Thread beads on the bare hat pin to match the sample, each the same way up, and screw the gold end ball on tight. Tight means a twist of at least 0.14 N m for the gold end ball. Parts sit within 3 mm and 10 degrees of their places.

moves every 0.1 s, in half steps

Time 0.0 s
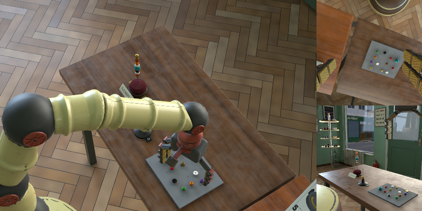C553 R527814424501600500418501557132e438700389

R498496498500500500460
R501506504500500500460
R506520513500498500460
R517542528
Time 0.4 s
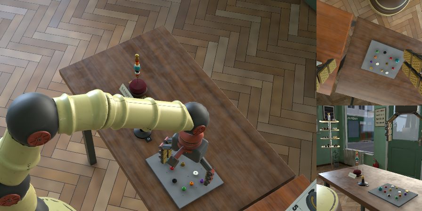C553 R528817426500600499417501556132e440701390

R528562542502498500500
R533576549502498500500
R536582553502498500460
R536584555502498498460
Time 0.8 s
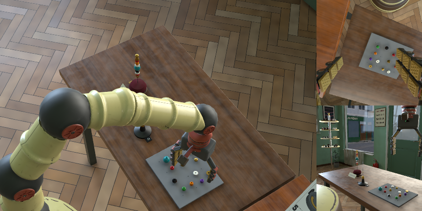C553 R535834437499600499417499555106e454706398

R536584557502498498460
R536584557502498498460
R536584557502498498460
R536586555502496498460
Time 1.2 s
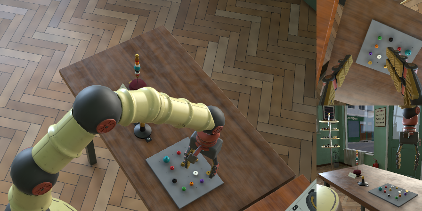C553 R543852449499600499416500554069e469717408

R536584555502496498460
R536584555502498498464
R536586555
R533582549502498498500
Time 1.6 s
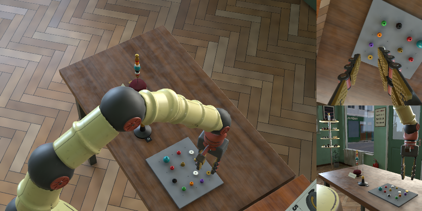C553 R551871461499600499415500553033e482731418

R528574544
R520558533502498498500
R512540520502498498500
R506518509
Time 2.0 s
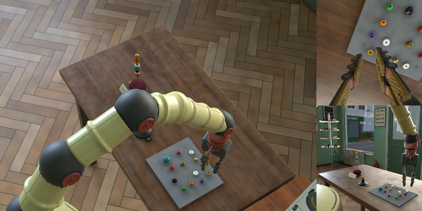C553 R555883467499600499414500551028e489742425

hold
hold
hold
hold
R498498500
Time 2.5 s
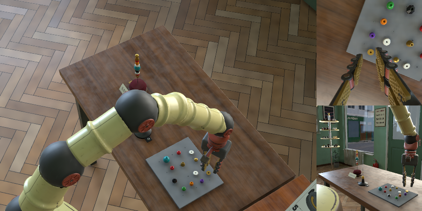C553 R556883467500600500414500551028e490742425

hold
R496494499
hold
hold
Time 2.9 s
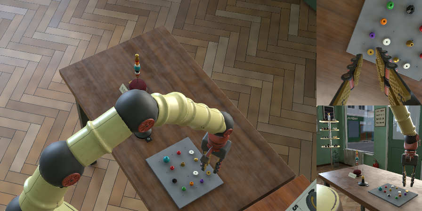C553 R555883467500600500414500551028e490742425

hold
hold
R494516501
R492534503
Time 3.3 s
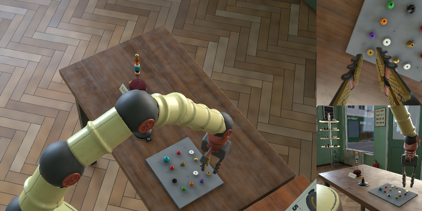C553 R555886467500600500414500551028e490743425

R492542501500498500500
R496534501
R496522499
R496512499
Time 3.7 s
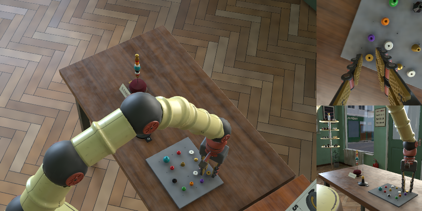C553 R555893467500600500414500550028e492747427

hold
hold
R498496500
R498498500500500500472
hold
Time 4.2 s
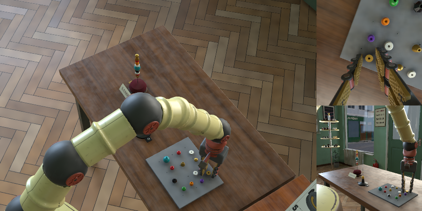C553 R555893467500600500414500550028e493748427

hold
hold
hold
hold
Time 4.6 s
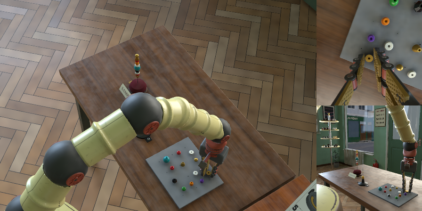C553 R555893467500600500414500550016e493748427

hold
hold
hold
hold
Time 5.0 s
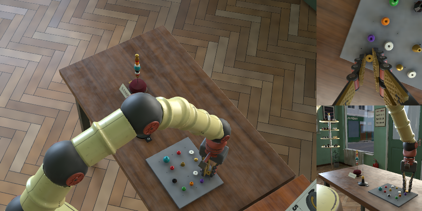C553 R555893467500600500414500550014e493748427

hold
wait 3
R498494498
hold
hold
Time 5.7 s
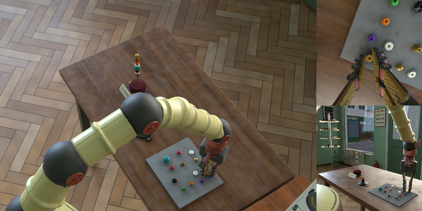C553 R555893467500600500414500550014e493748427

R496496499
hold
R496492501
R496478501
R494458503500498498500
R487430508500486500500
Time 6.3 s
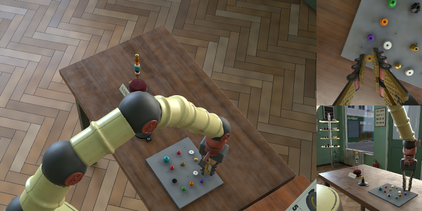C553 R554889468500600500413500550014e491745427

R476408514500474500500
R466398524500468500500
R456398530500466500500
R450402537500464502500
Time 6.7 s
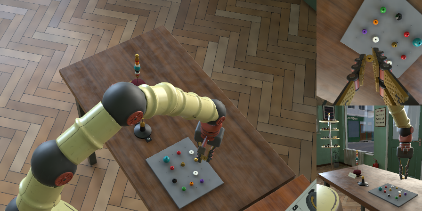C553 R548870472501600500405501531014e481733425

R442408542500464502500
R437414547498464502500
R434418550498466502500
R430422553500466502500
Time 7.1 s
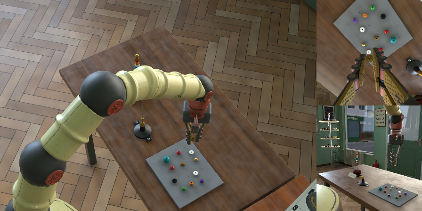C553 R536852482501600500400501506014e469723425

R426428555500464502500
R423434558500464502500
R419440559500466502500
R417446561500466502500
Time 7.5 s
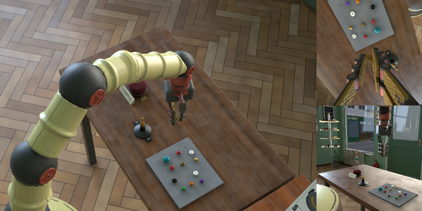C553 R520839493501600500402501480014e458717425

R416452563500464502500
R414460564500464502500
R416466563502466502500
R423476558500466502500
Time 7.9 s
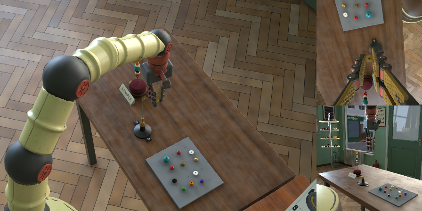C553 R502830507501600500410500456014e449714428

R434486550500466502500
R453494535500466502500
R471496519502468502500
R489496506502478502500
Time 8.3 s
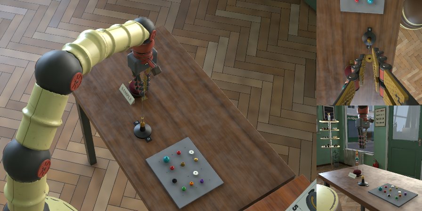C553 R491829515500600499423500436014e445714431

R496496499
hold
hold
hold
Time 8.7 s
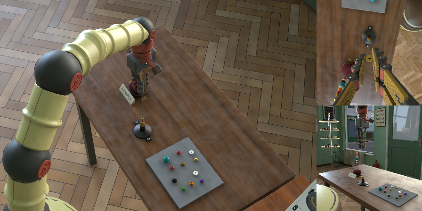C553 R490829516500600500426500433014e445714431

hold
R503498495
R505498493
hold
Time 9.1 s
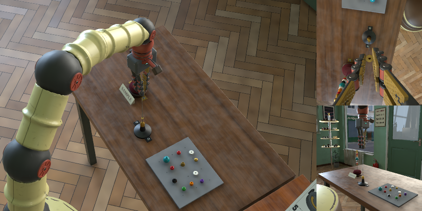C553 R491829515500600500426500433014e445715431

hold
hold
R500516498
R500534500
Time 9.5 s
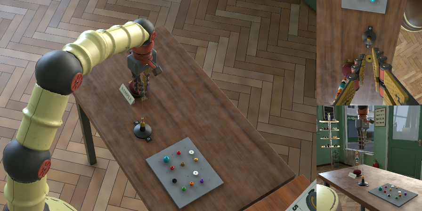C553 R491832515500600500426500433014e445715432

R500544498
R500536498
R499524496
R501512496
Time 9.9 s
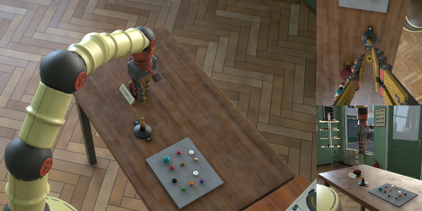C553 R491839516500600500426500433014e447717435

R501508496
R502508498
R500506498
R500500498
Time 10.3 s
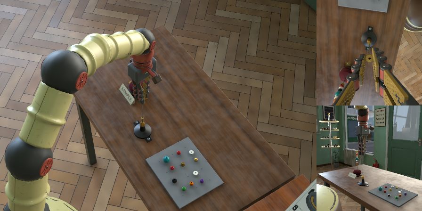C553 R491841516500600500426500433014e447718435

hold
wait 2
R502512498
R502530498
R502554498
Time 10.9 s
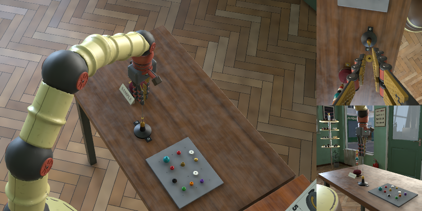C553 R491844516500600500426500433014e448720437

R502568498
R502582498
R502586498
R502576498
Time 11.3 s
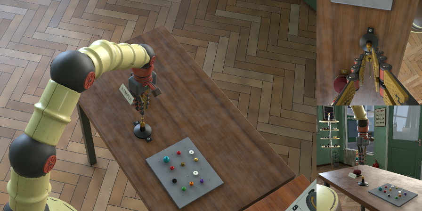C553 R491861516500600499426499433014e451726443

R502562498
R502538498
R502518498502500500516
R502506498
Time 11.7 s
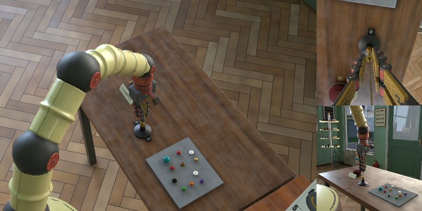C553 R491871516500600500426500433014e453731446

hold
hold
hold
hold
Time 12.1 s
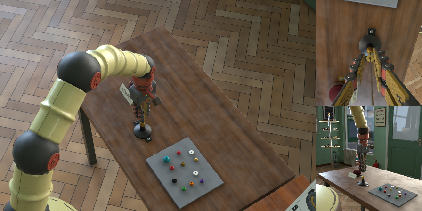C553 R491871516500600500426500433023e454731446

hold
hold
hold
hold
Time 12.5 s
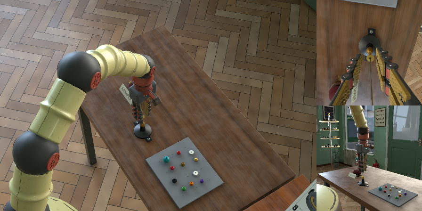C553 R491871516500600500426500433030e454731446

R506496489
R515494481500498500500
R525492469500486500500
R536492461500472500497
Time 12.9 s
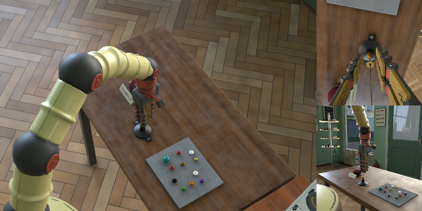C553 R495870511500600500431500428030e455730444

R543494456500464500500
R545496458500462500500
R545500458500462500500
R548504459500464498500
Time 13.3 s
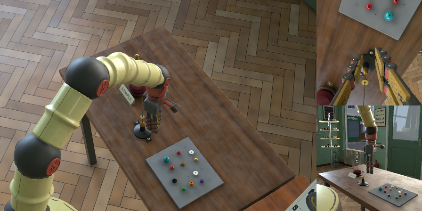C553 R504871503500600500453500412027e459729440

R550508461500464498500
R550512463500462500500
R549516465500462500500
R549520467500464500500
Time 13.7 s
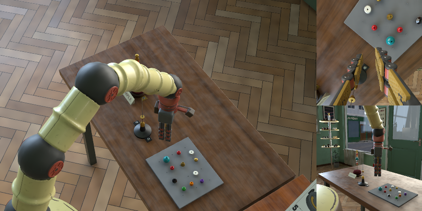C553 R515874496500600500478500402027e465731438

R547524469500464498500
R546528470502464498500
R538528475502462500500
R530526476500462500500
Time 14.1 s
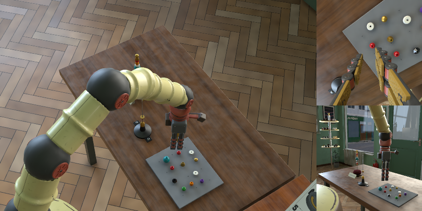C553 R524881491499600500506500400027e472736437

R522518484500464498500
R512512490500466498500
R503504495500478498500
hold
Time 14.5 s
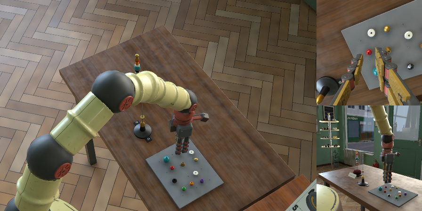C553 R527883489500600500525500403027e475738437

hold
hold
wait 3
R498498500
hold
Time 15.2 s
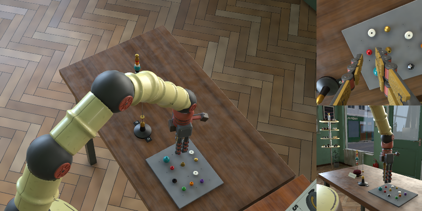C553 R527883489501600500525500403027e475738437

hold
hold
R498514498
R498532498
R495542497
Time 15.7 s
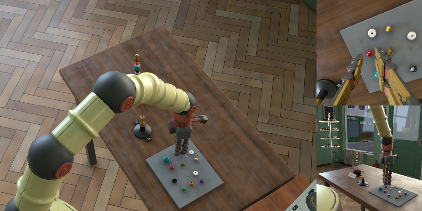C553 R527888489500600500525499403027e476740438

R498534498
R500522498
R500512498
hold
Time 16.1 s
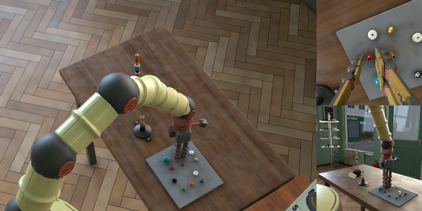C553 R527893489500600500525499403027e477744440

R498500498
R498496500500500500473
hold
hold
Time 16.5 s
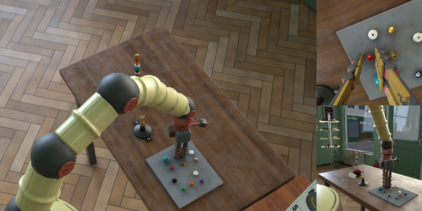C553 R527893490500600500525499403024e477744440

hold
hold
hold
hold
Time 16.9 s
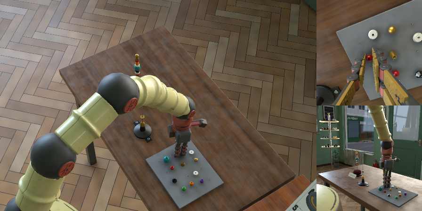C553 R527893490500600500525499403013e477744440

hold
hold
hold
R498480498
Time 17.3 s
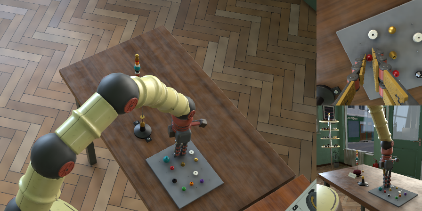C553 R526893489500600499525499403013e477744440

R496460499502502500500
R492434503502514500500
R487416506500528502500
R480404514498536502500
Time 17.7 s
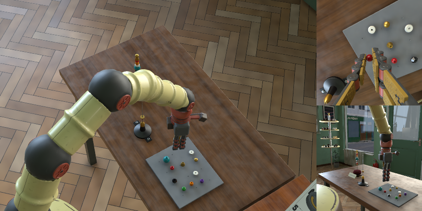C553 R525879491500600501512501401013e473737437

R473400519498538500500
R466402524498538500500
R460404527498538502500
R455408532500538502500
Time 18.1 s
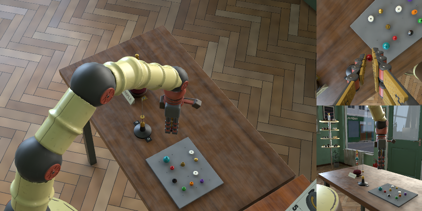C553 R517859496500600500484500401013e464726433

R451414535500538502500
R446418540498536500500
R442424542498536502500
R435432546500538502500
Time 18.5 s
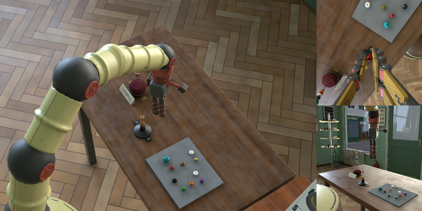C553 R506843505501600500458500409013e454719431

R433440548500538502500
R435456546500538500500
R442470542500536500500
R458484530500536502500
